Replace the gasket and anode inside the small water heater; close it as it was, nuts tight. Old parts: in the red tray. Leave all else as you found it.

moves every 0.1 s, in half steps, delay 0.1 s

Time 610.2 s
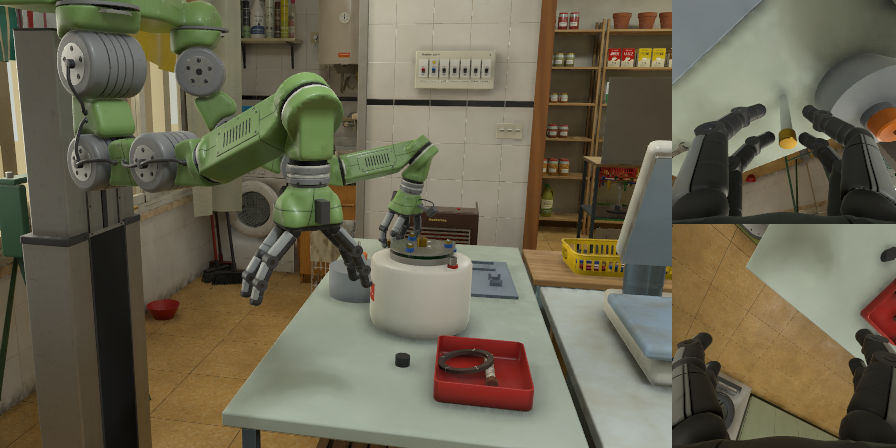C511 R487562458500600500588500547126t519415640i518585640m482585640r482415640e427523501 L538593644481598511431494428040t518528647i518472647m482482647r482526647e473539628

L497498501m500510496r500496501
Lr500490497
Lm500510496r500490497
Lm500510496r500490497
Lr500490497
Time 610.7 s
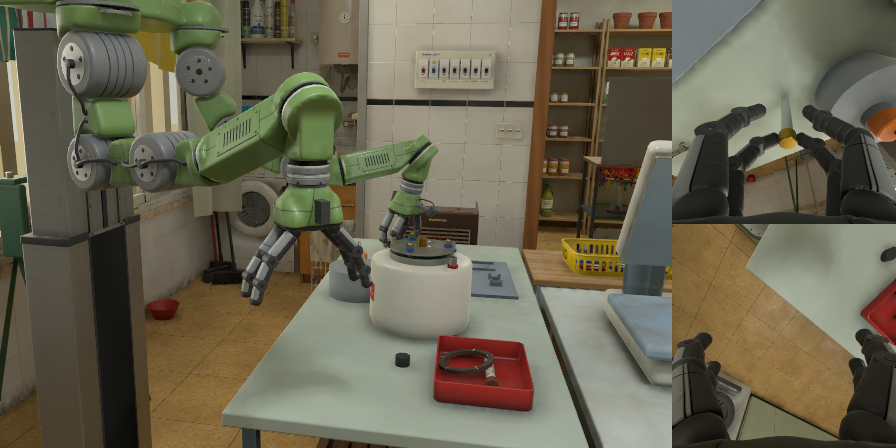C511 R487562458500600500588500547126t519415640i518585640m482585640r482415640e427523501 L538593644481598511431494428040t518528647i518472647m482488644r482522646e473539629

hold
hold
hold
hold
L498476499
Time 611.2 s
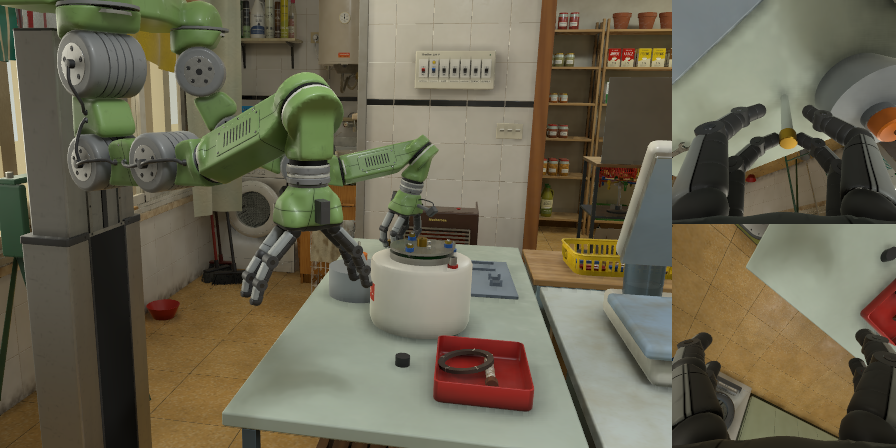C511 R487562458500600500588500547126t519415640i518585640m482585640r482415640e427523501 L538593644481598511431494428040t518528647i518472647m482489644r482522646e473539629

L498454499500502500500
L499442494500506500500
L499438487502514501500
L501428472502530501500
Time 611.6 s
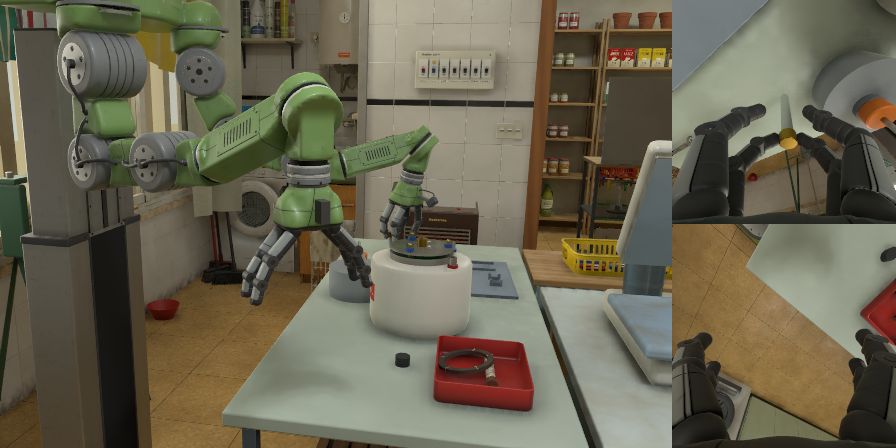C511 R487562458500600500588500547126t519415640i518585640m482585640r482415640e427523501 L538584644481598511429495430040t518528647i518472647m482489644r482522646e474534628

L504420457500546500500
L503412447499556502500
L502406442499562502500
L500402441500564500500
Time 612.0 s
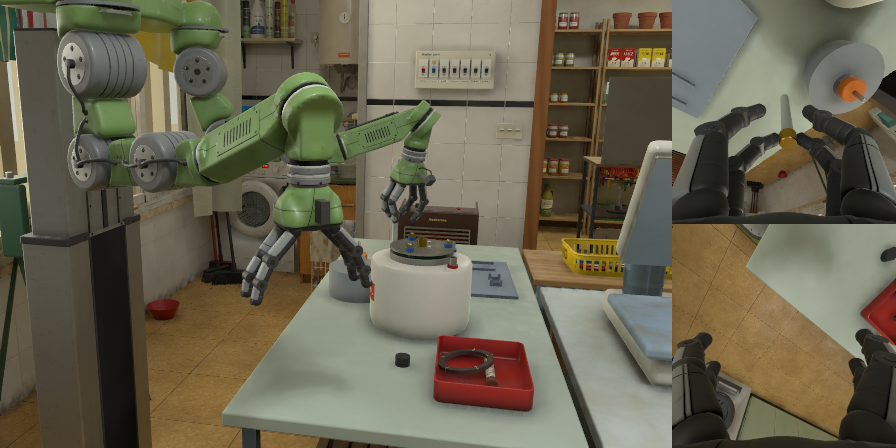C511 R487562458500600500588500547126t519415640i518585640m482585640r482415640e427523501 L539567635486598517409495459040t518528647i518472647m482489644r482522646e472521621

L498402440500566500500
L497408438500568500500
L498418437499570502500
Re503502499 L494444435499574502500e481458471
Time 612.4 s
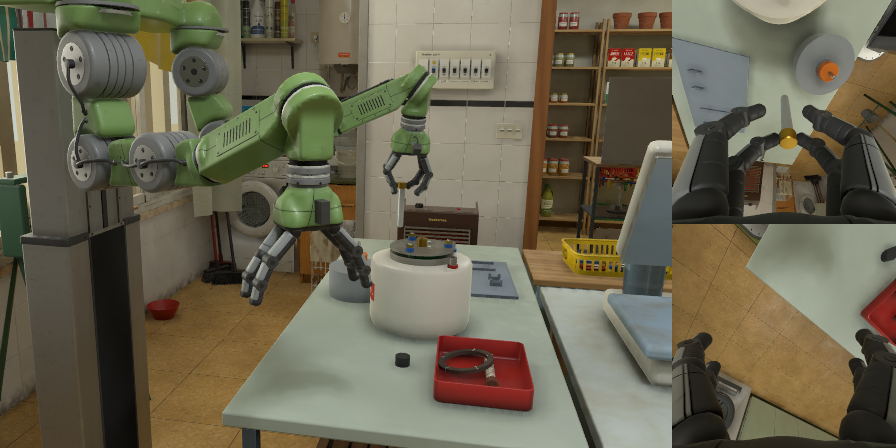C511 R487562458500600500588500547126t519415640i518585640m482585640r482415640e427523501 L540547621497598522400495508040t518528647i518472647m482489644r482522646e468508615

L492472431500578500500
L490490430500578500500
L488496430500578500500
L485498434500578500500e479522482
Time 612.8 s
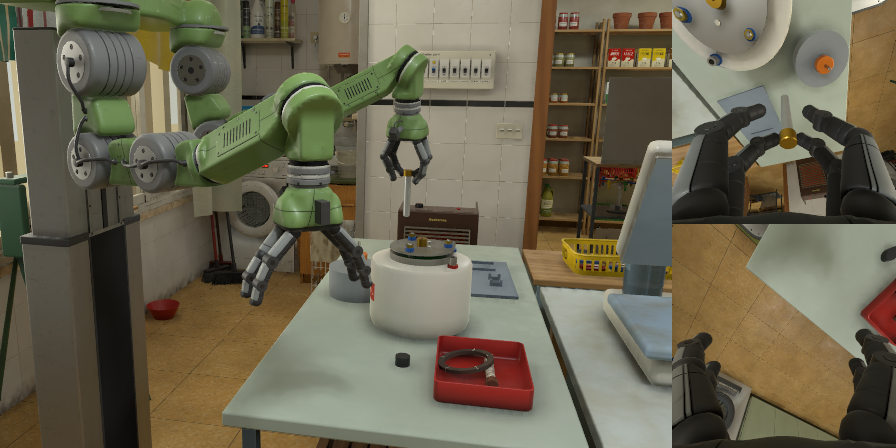C511 R487562458500600500588500547126t519415640i518585640m482585640r482415640e427523501 L539541606509597520421495561040t518528647i518472647m482489644r482522646e462508610

L483500434499578502500
L481500433499578502500
L482498436498578499500
L480498442498572499500
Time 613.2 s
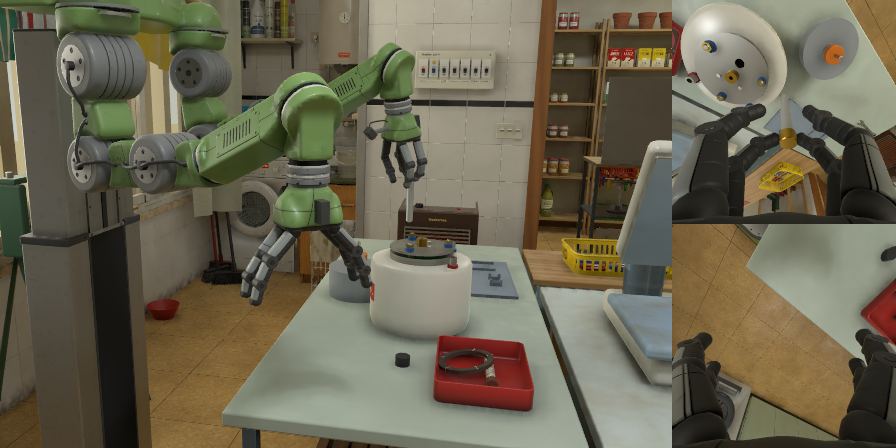C511 R487562458500600500588500547126t519415640i518585640m482585640r482415640e427523501 L536542591518598512468494595040t518528647i518472647m482489644r482522646e456511607

L481498452499562502500
L483500463499546502500
L488500474500532500500
L494498487498518499500
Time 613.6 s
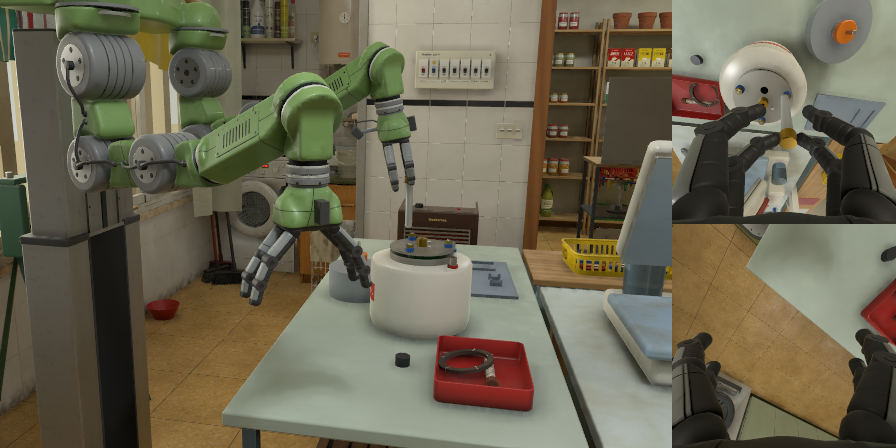C511 R487562458500600500588500547126t519415640i518585640m482585640r482415640e427523501 L532542581521598503509495599040t518528647i518472647m482489644r482522646e454512605

L497498498
Le520534491
L498498503500500500500
hold
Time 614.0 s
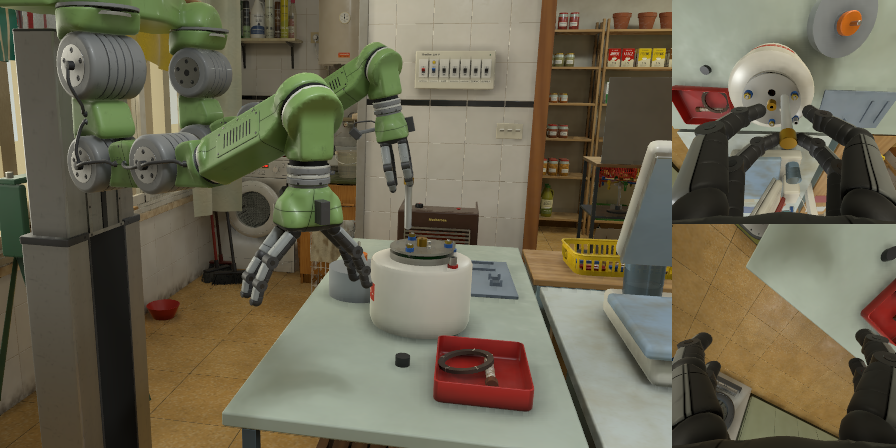C511 R487562458500600500588500547126t519415640i518585640m482585640r482415640e427523501 L532542579522598502514495599040t518528647i518472647m482489644r482522646e453512606

L497498501
L497502491
L497506479
L498508473
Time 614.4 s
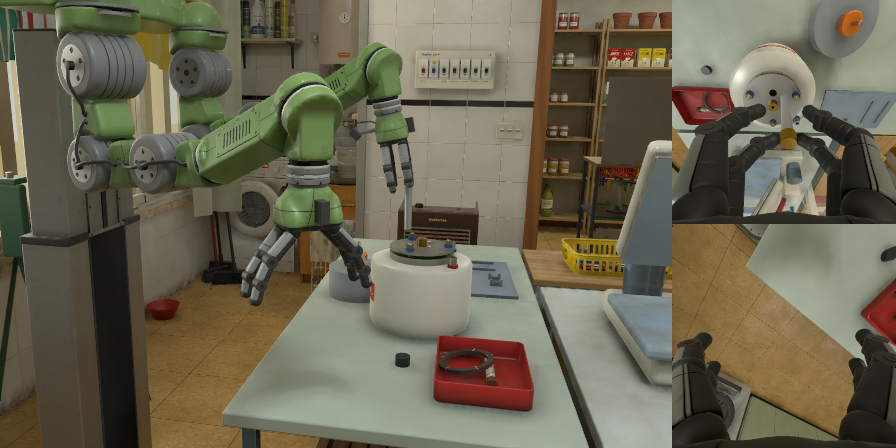C511 R487562458500600500588500547126t519415640i518585640m482585640r482415640e427523501 L532542577521598502514495599040t518528647i518472647m482489644r482522646e454513605

L498510473499500497500
L496514483
L495518492
L497518498
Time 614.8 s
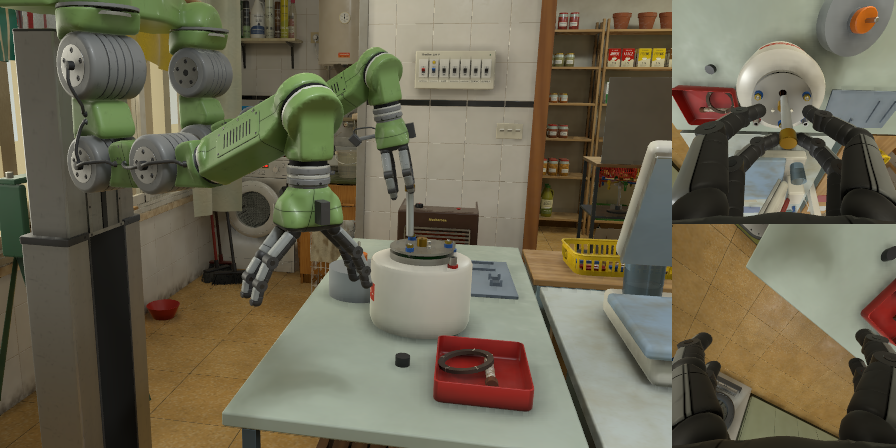C511 R487562457500600500588500547126t519415640i518585640m482585640r482415640e427523501 L532545573522597502514495599040t518528647i518472647m482489644r482522646e454514603

L499518502
L498514503
L498512503
L499512502
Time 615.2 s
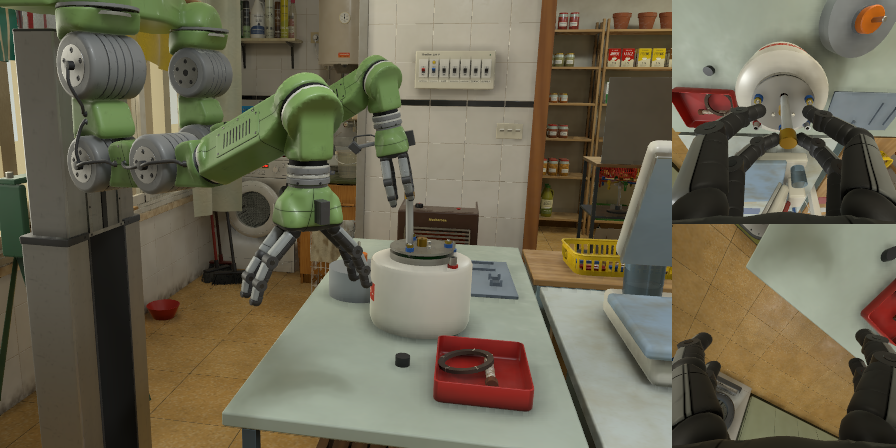C511 R487562458500600500588500547126t519415640i518585640m482585640r482415640e427523501 L532549573522597502514495599040t518528647i518472647m482489644r482522646e453517603

L499512502
hold
hold
L496498502
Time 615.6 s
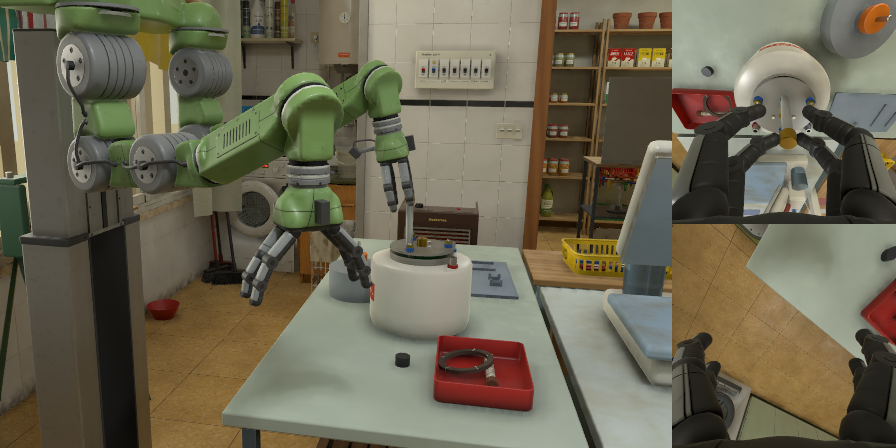C511 R487562458500600500588500547126t519415640i518585640m482585640r482415640e427523501 L532551573522597502514495599040t518528647i518472647m482489644r482522646e453518603

Le513522494
hold
hold
hold
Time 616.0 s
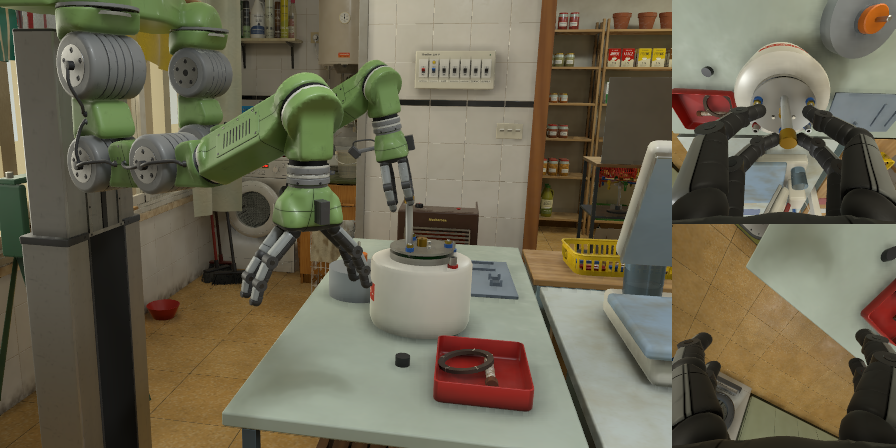C511 R487562458500600500588500547126t519415640i518585640m482585640r482415640e427523501 L532551573522597502514495599040t518528647i518472647m482489644r482522646e453519603

hold
L498500503
hold
hold
L498498503
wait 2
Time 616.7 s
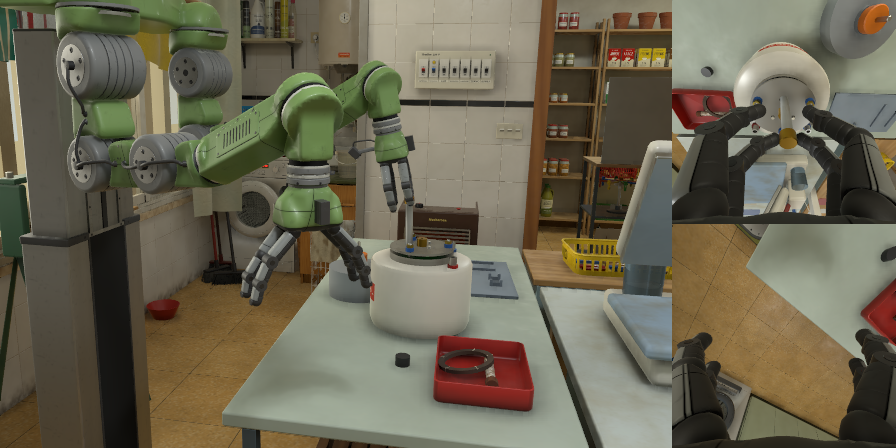C511 R487562458500600500588500547126t519415640i518585640m482585640r482415640e427523501 L532551573522597502514495599040t518528647i518472647m482489644r482522646e453519603

hold
Re503498499 L497478501e513504494
L498458503
L500450512
L499454521500502500500
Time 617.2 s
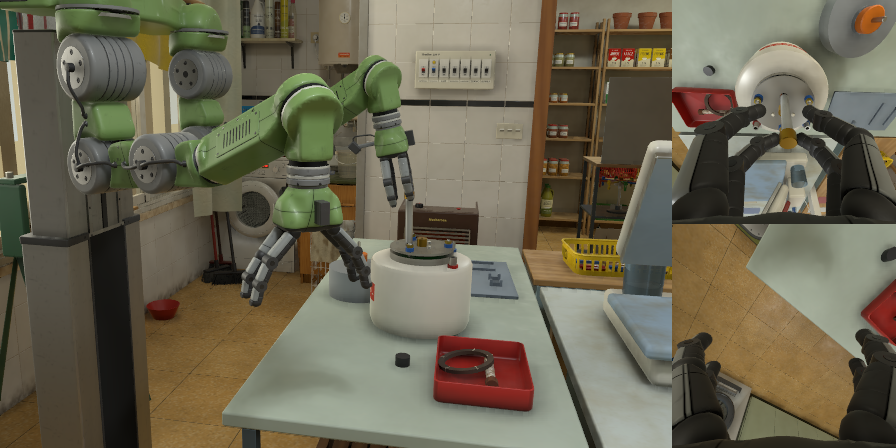C511 R487562458500600500588500547126t519415640i518585640m482585640r482415640e427523501 L532546573523597502514495599040t518528647i518472647m482489644r482522646e455517603

L498470532500504500500
L500488538500504500500
L499498528
hold
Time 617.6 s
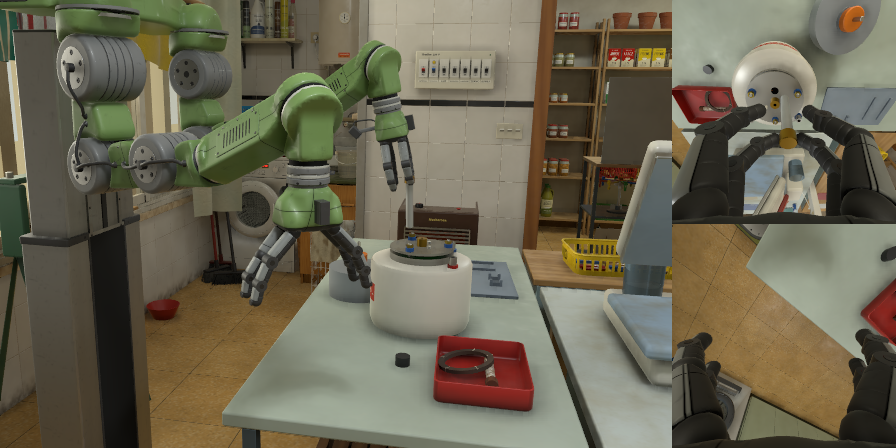C511 R487562458500600500588500547126t519415640i518585640m482585640r482415640e427523501 L532541579522597501517495599040t518528647i518472647m482489644r482522646e455515605

hold
hold
hold
hold
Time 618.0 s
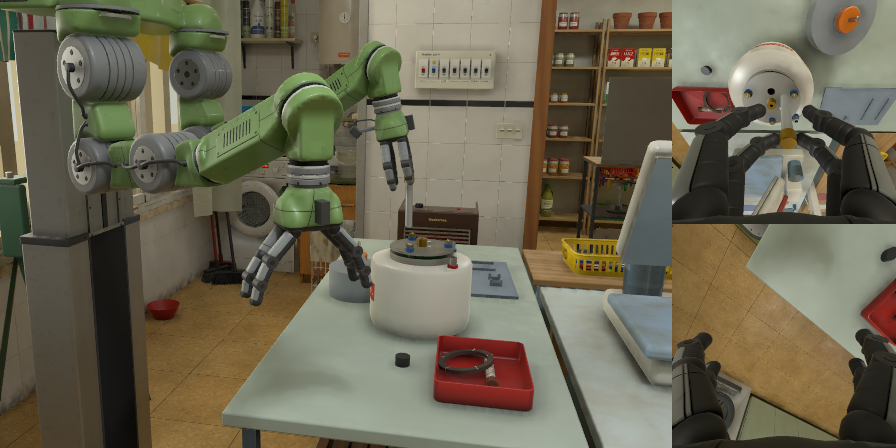C511 R487562458500600500588500547126t519415640i518585640m482585640r482415640e427523501 L532541580522597501517495598040t518528647i518472647m482489644r482522646e455515605

L497504491
L497510479
L497512472
L496512473
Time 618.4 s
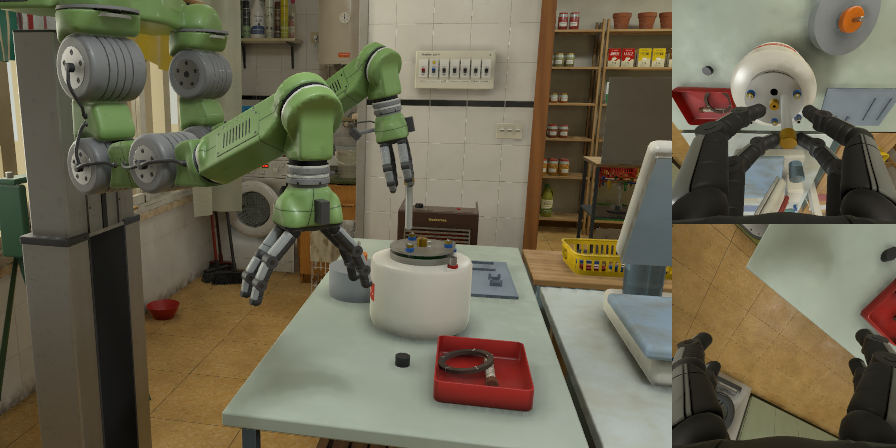C511 R487562458500600500588500547126t519415640i518585640m482585640r482415640e427523501 L532542577522597501516495599040t518528647i518472647m482489644r482522646e455516603

L497514482
L497518491
L497520498
L497518501
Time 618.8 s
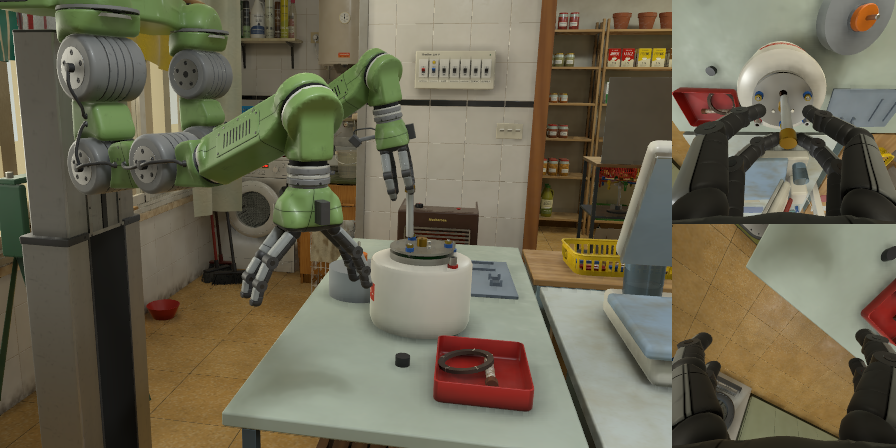C511 R487562457500600500588500547126t519415640i518585640m482585640r482415640e427523501 L532546573522597501517495598040t518528647i518472647m482489644r482522646e455519602

L498516503
L498514503
L499512502
L499510502
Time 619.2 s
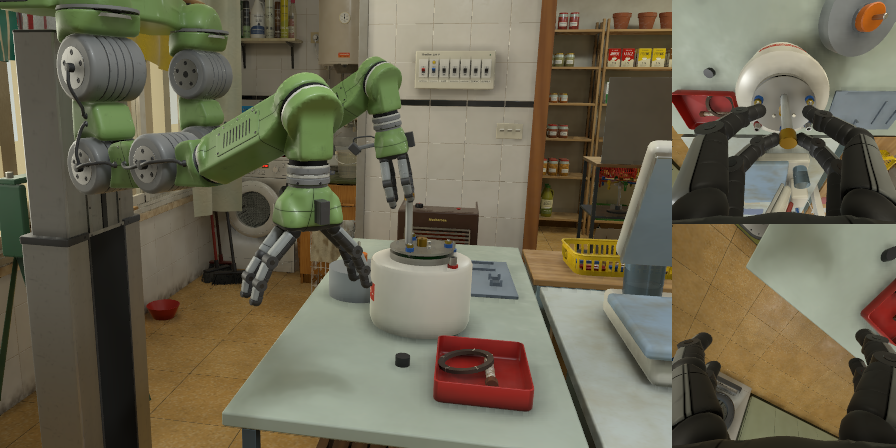C511 R487562458500600500588500547126t519415640i518585640m482585640r482415640e427523501 L532550573522597501517495599040t518528647i518472647m482489644r482522646e455521603

hold
hold
hold
L498516503499500502500
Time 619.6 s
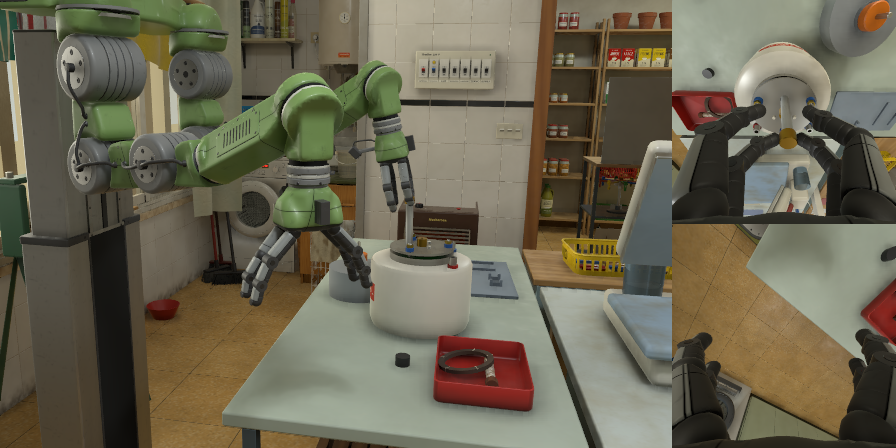C511 R487562458500600500588500547126t519415640i518585640m482585640r482415640e427523501 L532551573522597501517495599040t518528647i518472647m482489644r482522646e455522603

L499534502500500507500
L499546502499500516500
L502548501499500523500
L501550503498500525500
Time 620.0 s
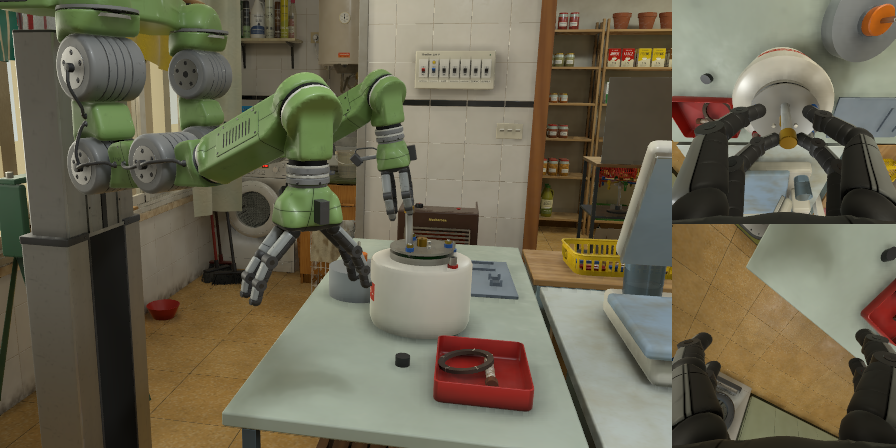C511 R487562458500600500588500547126t519415640i518585640m482585640r482415640e427523501 L532559573514599501517497599040t518528647i518472647m482489644r482522646e458523602

L501548503499500523500
L499542502497500515500
L497534501
L496528502
